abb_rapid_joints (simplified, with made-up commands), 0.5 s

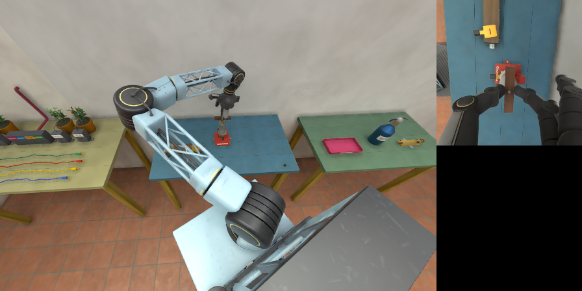R joints -24 75 -87 112 84 88 -58, 620 -266 222, 11 11 -99, 87 -49 4, 14, tips 0 -19 175, 30 100 174, 0 18 178, -30 95 176. Torso joints 481. Camera 2 163 922, 51 -33 -80, -54 -84 0
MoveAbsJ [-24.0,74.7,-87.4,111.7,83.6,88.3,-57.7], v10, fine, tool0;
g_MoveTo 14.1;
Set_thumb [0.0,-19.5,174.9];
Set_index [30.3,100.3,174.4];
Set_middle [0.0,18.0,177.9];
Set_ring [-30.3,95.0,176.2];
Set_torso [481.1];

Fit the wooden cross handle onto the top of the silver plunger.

MoveAbsJ [-24.0,74.8,-87.2,111.7,83.7,88.1,-57.8], v10, fine, tool0;
g_MoveTo 23.0;
Set_thumb [0.0,-26.3,175.0];
Set_index [30.3,104.1,172.0];
Set_middle [0.0,24.4,177.2];
Set_ring [-30.3,100.0,173.8];
